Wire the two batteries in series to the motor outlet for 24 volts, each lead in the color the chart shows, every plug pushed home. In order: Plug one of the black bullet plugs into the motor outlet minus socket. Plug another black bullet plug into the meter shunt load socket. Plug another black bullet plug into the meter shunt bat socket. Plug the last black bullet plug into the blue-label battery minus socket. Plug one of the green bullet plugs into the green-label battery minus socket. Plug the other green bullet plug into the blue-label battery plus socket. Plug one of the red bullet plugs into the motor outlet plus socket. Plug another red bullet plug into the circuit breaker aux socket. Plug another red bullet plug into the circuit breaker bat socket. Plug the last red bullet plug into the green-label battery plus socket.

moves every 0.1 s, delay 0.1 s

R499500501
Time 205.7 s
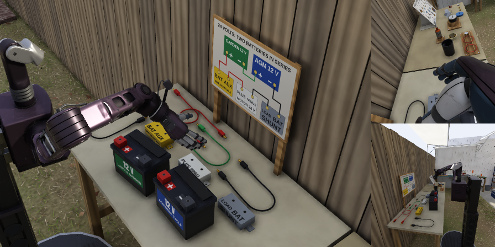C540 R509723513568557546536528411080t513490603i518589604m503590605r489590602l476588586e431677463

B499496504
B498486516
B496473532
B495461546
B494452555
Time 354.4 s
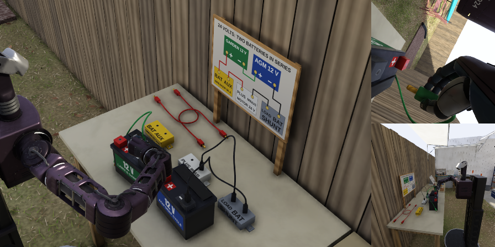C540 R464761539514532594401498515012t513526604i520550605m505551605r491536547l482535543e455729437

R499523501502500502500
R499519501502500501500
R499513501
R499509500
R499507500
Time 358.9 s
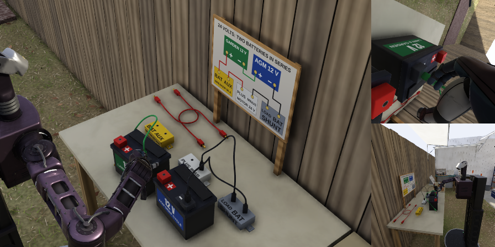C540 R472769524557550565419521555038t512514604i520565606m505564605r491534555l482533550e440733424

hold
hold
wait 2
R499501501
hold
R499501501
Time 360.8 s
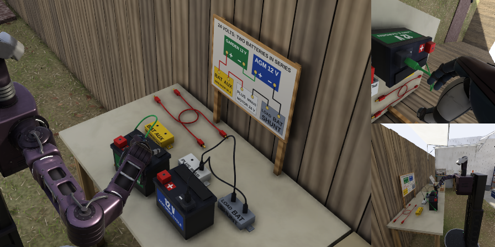C540 R473753524559551563420522556038t512514604i520565606m505564605r491534555l482533550e440719425

R499478501e499478500
R499477501e499477499
R499477501e499477500
R499479501e500477500
R500486501e500480500
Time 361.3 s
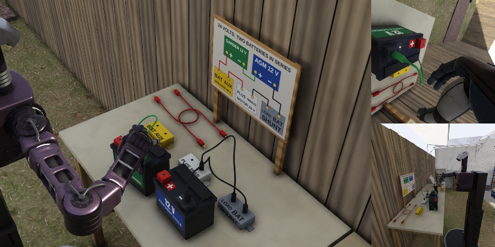C540 R473743524559551563420522556038t512514604i520565606m505564605r491534555l482533550e440708425

R500494501
hold
hold
hold
hold
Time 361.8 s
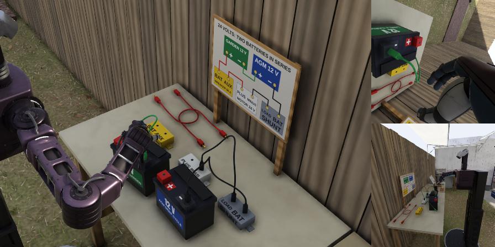C540 R473739524559551563420522556038t512514604i520565606m505564605r491534555l482533550e441703425

B499501500
B496506497
B490516493
B483526488
B477536484
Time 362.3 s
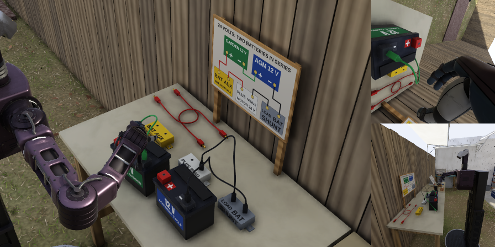C540 R470740524559551563421521557038t512514604i520565606m505564605r491534555l482533550e437703426

B473544480
B469550477
B466554475
B464557474
B463559474
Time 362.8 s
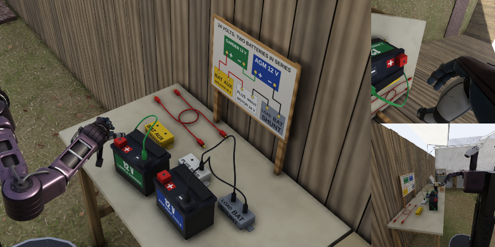C540 R443739528564551558426522563038t512514604i520565606m505564605r491534555l482533550e405703431

R498499502 B465557475
B466554475
B470548478
B474542481
B479534485
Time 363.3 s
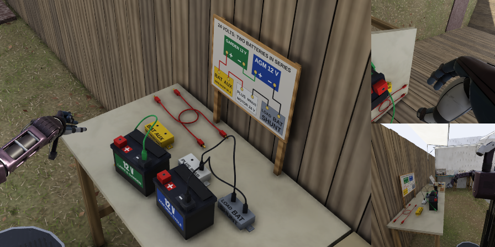C540 R413739534569550552432522570038t512514604i520565606m505564605r491534555l482533550e367703441

B484524489
B491513494
hold
hold
hold
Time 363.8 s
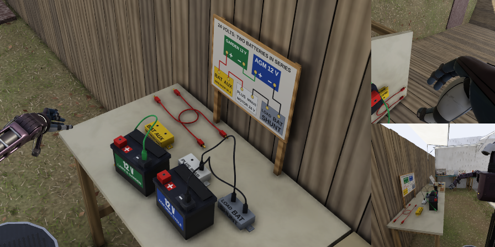C540 R404739537570550550434522572038t512514604i520565606m505564605r491534555l482533550e352703446

hold
hold
hold
hold
hold
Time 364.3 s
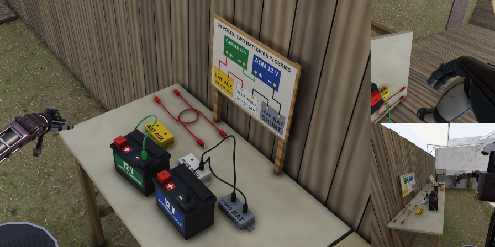C540 R404739537570551550434522572038t512514604i520565606m505564605r491534555l482533550e352703446

hold
hold
R508507516503500507500
R517516530507501515500
R524524542510503519500
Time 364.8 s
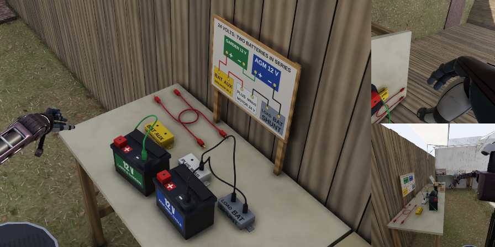C540 R406741540568553551433516572038t512514604i520565606m505564605r491534555l482533550e354703447

R525527544511505518500
R524530545511507516500
R522533546510511513500
R520536546507515509500
R518538546503518505500
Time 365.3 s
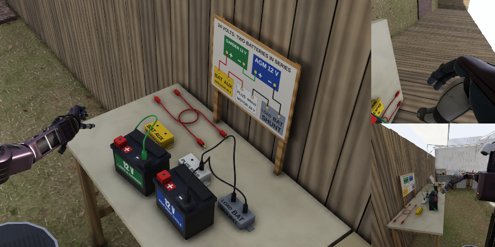C540 R418755560558561554441486579038t512514604i520565606m505564605r491534555l482533550e377707462

R514537542499520502500
R511534537496521499500e536488555
R509531530492521497500e531487556
R507529525490520496500e525493556
R505527520488520496500e518502551
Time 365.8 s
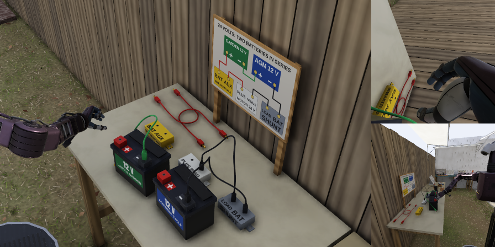C540 R425772578571563530469489595038t512514604i520565606m505564605r491534555l482533550e394708486

R504525518487519497500e513509549
R502524516487519497500e508515545
R501523516486518497500e505517544
R500523514486518497500
R500523513486518498500
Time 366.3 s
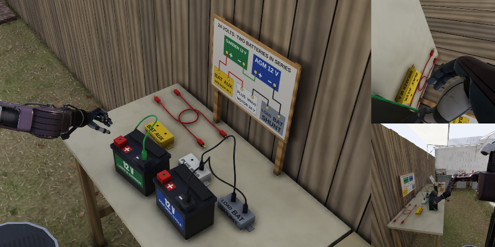C540 R427784584578562494499510599038t512514604i520565606m505564605r491534555l482533550e400712509

R501522512486518498500
R501522511486517499500
R500522509486517499500
R500521508486517499500e487521541
R500521506485517499500e483527537
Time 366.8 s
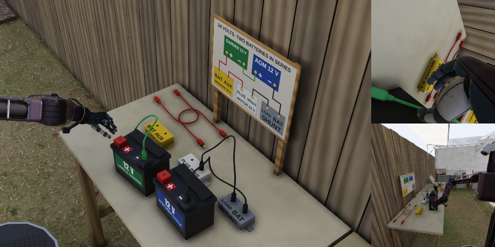C540 R428795588572555459527532591038t512514604i520565606m505564605r491534555l482533550e398719531

R500521505485517500500
R500521503486516500500
R501520502486516500500
R502520501486516500500e466530537
R502518499487515500500e460532536
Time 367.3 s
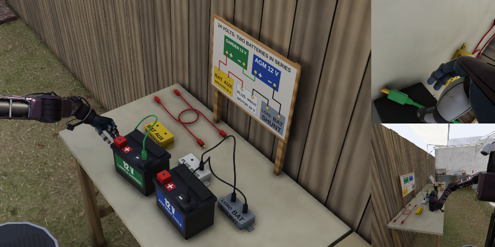C540 R429805589557542429550552570038t512514604i520565606m505564605r491534555l482533550e388732549

R501513497491511500500e468523525
Re484510512
R500500499
R500499500500499500500
hold
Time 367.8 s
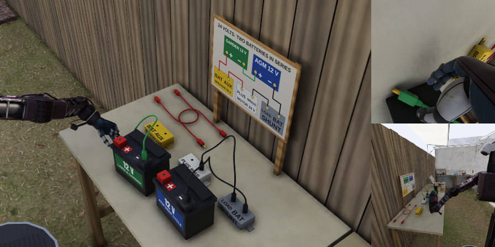C540 R429809588547534418557559557038t512514604i520565606m505564605r491534555l482533550e377740559

hold
R499500500
hold
hold
R498499499
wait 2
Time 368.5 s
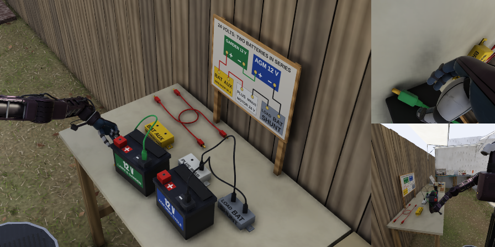C540 R429809587547534419557559557038t512514604i520565606m505564605r491534555l482533550e377740559

hold
R500501495504494503500t501504500i500495500m500496500
R501501490507488506500t501509499i499495499m500496499e529493460
R503502485510485507500t500504500i500496500m500496500
R502502485510484508500t501512498i499494499m500495499r500500499l501500499
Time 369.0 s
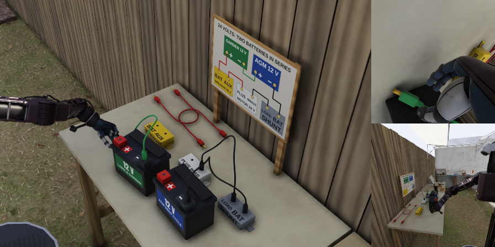C540 R429809586551539424551558564032t513517604i520561605m505562605r491534555l482533550e383739552

R502503487510484508500t500498500i500501500m500501500r500500501l501500500
R502502488510484508500t501511498i499494499m500495499r500500499l500500499
R502503489510484508500t499494501i500502500m500502501r500500501l500500501
R502504489509485507500
R503505490507488506500
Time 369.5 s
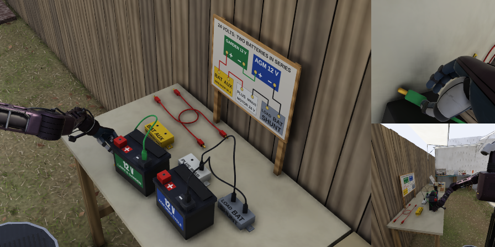C540 R431812581563557447524551583019t513526603i519557605m505558604r492534555l482533549e393735531

R504506492505492504500
R504506494
R503507496
R502504498
hold
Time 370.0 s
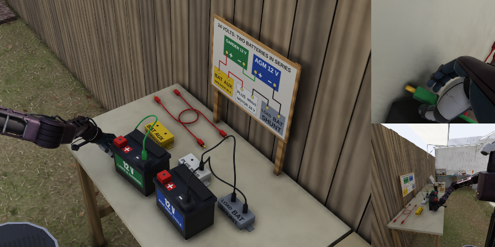C540 R433815577565564459511545589029t512518604i520560605m505560605r492534556l482533550e394734523

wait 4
R499499501
hold
hold
hold
Rt501505500i500497500m500495500
hold
Ri500497500
Rt500504500i500497500m500495500
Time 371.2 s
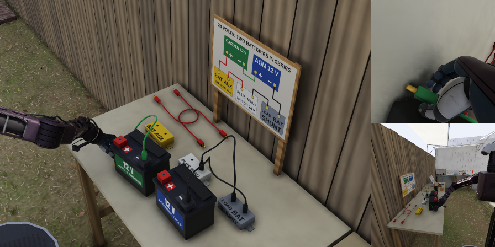C540 R434815577565564459511545588023t513521604i520558605m505557605r492534556l482533550e394735523

Rt500503500i500497500m500495500
Rt500503500i500497500
Rt500499500i500497500m501500500
Ri500497501
Ri500497501
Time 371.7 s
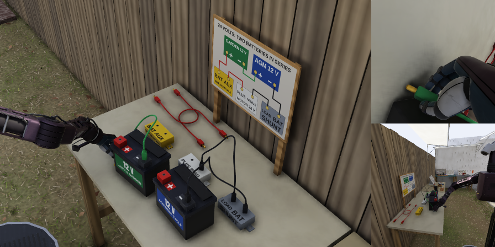C540 R434815577565564459511545588016t513524605i519554605m505553606r492534556l482533550e394735523

Ri500496500
Ri500493500
Ri500495500
Rt501509498i500496498m499496498r500500499l500500499
Rt502518495i499493497m499492497r500500497l500500498
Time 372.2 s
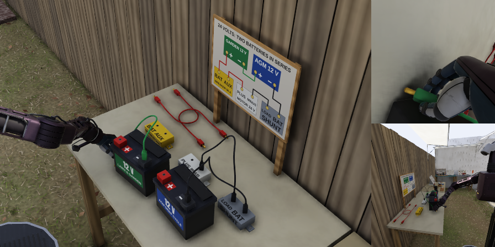C540 R434815577565564459511545588016t513522605i520549606m506553605r492534556l482533550e394735523

Rt503525491i498490495m499489495l501500498
Rt502522492l501500498
Ri497487495r500500498l501501498
Rr500500498
Rr500500498l500500498
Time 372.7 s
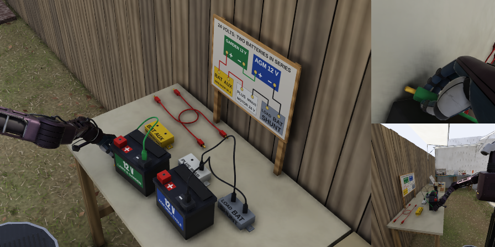C540 R434815577565564459511545588012t513526604i520550606m505551604r492534553l483533548e394735523

Rr500500498l500500498
hold
Rr500500498l500500498
hold
Rr500501498l500501498
R495492502
R488479506500499499500
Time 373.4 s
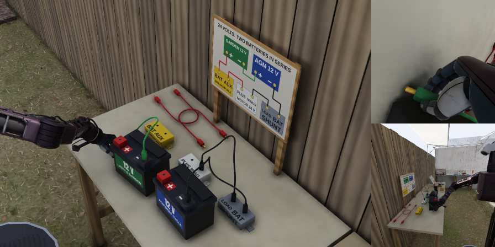C540 R434815577565564459511545588012t513526604i520550606m505551604r492534549l482534544e394735523

R481464507500498497500
R476453505501496495500r500501499l500501499
R474447499501494494500
R476445492502493493500
R480444486502493493500
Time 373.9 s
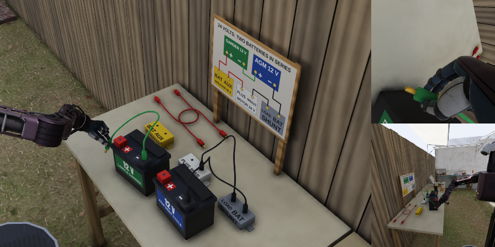C540 R424796579571561465508543590012t513526604i520550606m505551604r492536547l482535542e397727517

R484444480504494493500e504470465
R491446475505495494500
R498449470507497496500
R507452465509500497500
R515456461510502498500
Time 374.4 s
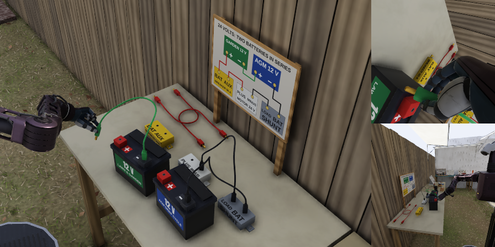C540 R420770568579556476504535594012t513526604i520549606m505551604r492536547l482535542e398714498

R524462459510503498500
R530468459510504498500
R536474461509504497500
R540479461508504495500
R543484463506503493500e480493474
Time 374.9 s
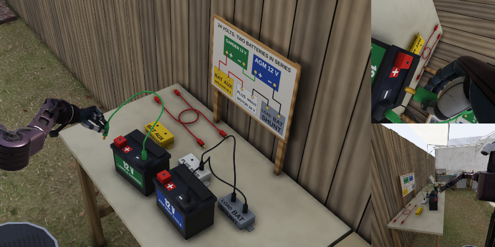C540 R433754548580557481510519598012t512526604i520549606m505551604r492536547l482535542e387705473

R546487464504503491500
R548490466503501490500
R549492467503500489500
R550494469503499489500
R550494471503498488500
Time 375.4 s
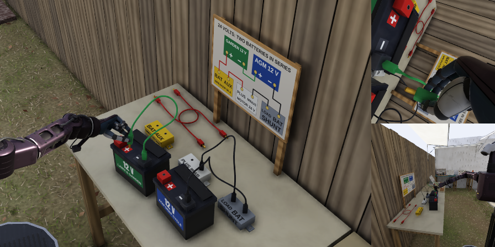C540 R456749531587545483514510599012t512526604i520549606m505551604r492536547l482535542e379704464

R550496475504497489500
R547498480505495492500
R537506488505494495500
R521515495504496498500
R508518499502498499500
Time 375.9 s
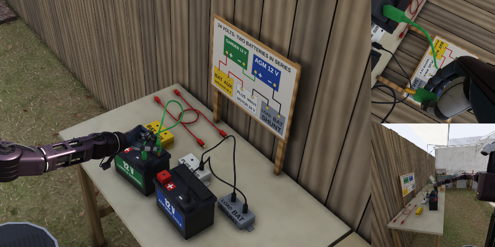C540 R478749521594534492508501600012t512526604i520549606m505551604r492536547l482535542e382710468

R501510501
hold
hold
hold
hold
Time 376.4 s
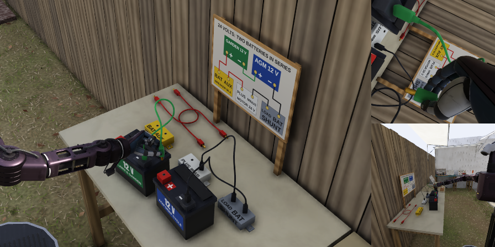C540 R479753521594534493507500600012t512526604i520549606m505551604r492536547l482535542e382716469

hold
hold
R499505501501500500500
R499513501502500501500
R500521502503500501500
R500526503504500501500t504521492i498487494
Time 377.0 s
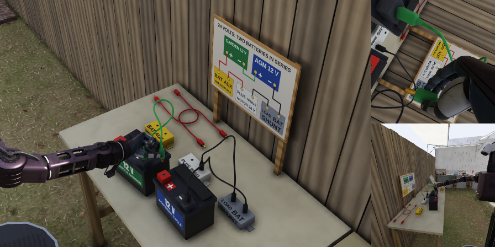C540 R479756521594535494507499600012t512526604i520549606m505551604r492536547l482535542e382718470

R500529503505500501500
R500530502505500502500
R500526501504501502500
R499521501503501501500
R499514501502500501500
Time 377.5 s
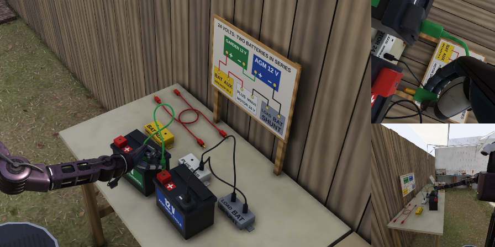C540 R480769522592538496507492599012t512526604i520549605m505551604r492536547l482535542e381731475

R499509501
R499505501
R498505501
R499504501
hold
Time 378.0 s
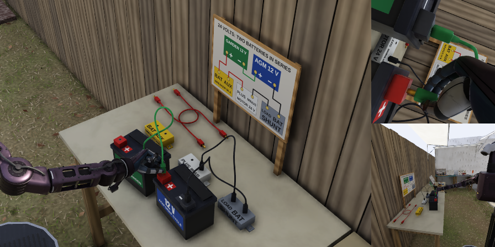C540 R480774522592538497507490599012t512526604i520549605m505551604r492536547l482535542e381735477

hold
hold
hold
hold
R500503499t506530486i496482492m499486494l500500501
R501506499t507534482i496480490m499484492
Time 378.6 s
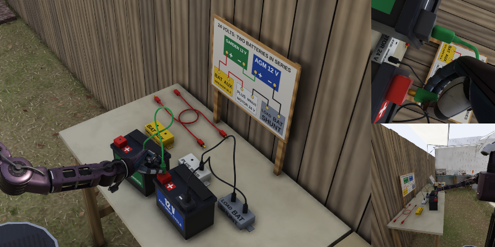C540 R480774522592538497507490599012t512526604i520549605m505551604r492536547l482535542e381735478

R501509498t507535482i495479490m499483492
R501510498
R501510498
R501512498
R501513498
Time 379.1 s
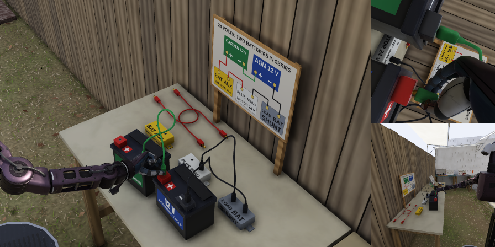C540 R480776522593538498507490599011t511526604i519549605m508550604r492536547l481535543e381737480

R501513498
R502510499
R500508499499501501500t510535482
R500505500
R500503500
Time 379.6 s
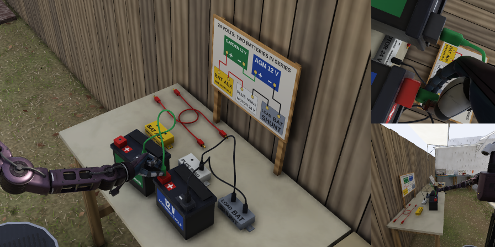C540 R480777522593537498507489599010t510526604i519549605m508550604r492536547l481535543e381738481

R500502500
hold
Rt510535481m496483491
hold
hold
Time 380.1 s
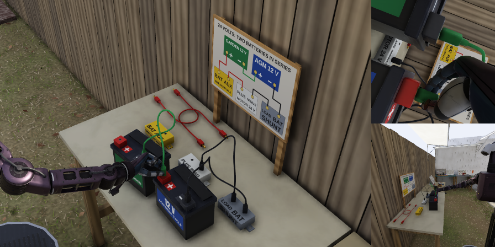C540 R480777522592538497507490599011t511526604i519549605m507550604r492536547l481535543e381738480

R499500500500500500500t506519493i499489496m500490496
R499497500t501500500i501500500m503499500
R499497501t501498500i500502500m504502500
Rt501496500i500504500m503504500
Rt501491500i500512500m501510500r500500501l500500501
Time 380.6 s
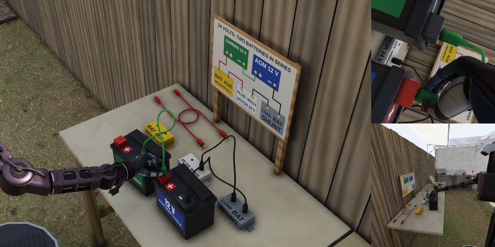C540 R480777522592538498507490599014t511524604i520550606m506552605r492536547l481535543e380737479

R496497500500501500500t501488500i500516499m499514500r500499504l501498503
R483492497500503501500t501492500i500511499m498510500r500499503l500499503
R470487494499505503500i500505500m498504500r500499505l501498505
R467485493498509507500r500499504
R473486492497514510500r500499504
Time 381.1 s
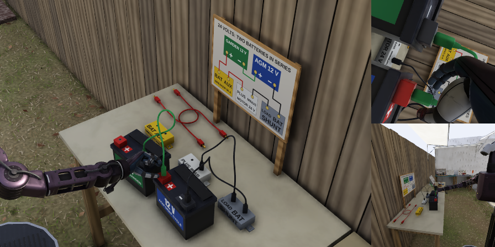C540 R475775521591540494511490599039t512514604i519565605m506565605r492535551l482534547e377736473

R477487490497517512500t500501500
R476489488496517512500l500500501
R471487484496517512500
R465486481496517513500r500500501
R458485478496517513500
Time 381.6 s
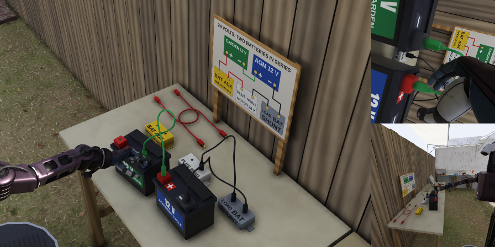C540 R462769515578554470536500593038t512514604i519565606m505564605r492534555l482533550e374723463

R454485478496516512500
R453486479496514510500
R456488481497512509500
R463491484498510507500
R472493488498507505500
